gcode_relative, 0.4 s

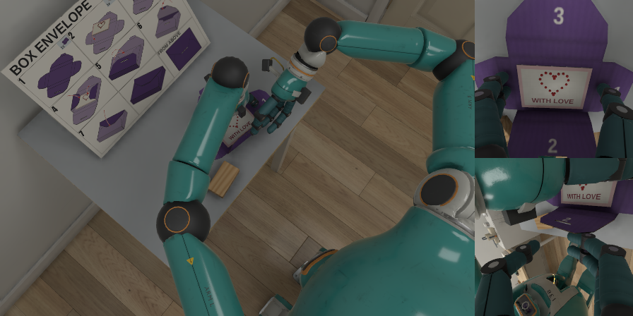R 453 -157 907, -4 70 -71, -6 -71 -70, 39, tips 0 -29 145, 12 27 146, -12 27 146. L 538 -145 816, 0 -1 -100, -8 -100 1, 126, tips 0 73 146, 12 -72 146, -12 -72 146. Base. Camera 258 115 1748, 21 -21 -96, -70 -71 0

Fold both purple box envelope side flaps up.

T1 G91 G1 X-40.6 Y-13.8 Z-22.8 A0.4 B2.6 C1.2 S39.5
T2 M100 (middle) 0.0 0.9 0.3
